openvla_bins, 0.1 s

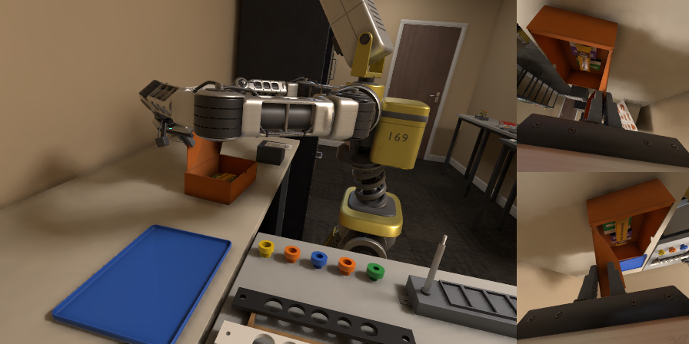R -138 -149 1094, -31 87 -38, 93 20 -31, 18. L -210 -91 915, 19 45 87, -93 -20 31, 5. Base. Camera 1277, 9 -93 -34

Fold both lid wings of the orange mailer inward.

130 121 139 128 128 128 41 128 128 128 128 128 128 9 128 128 128
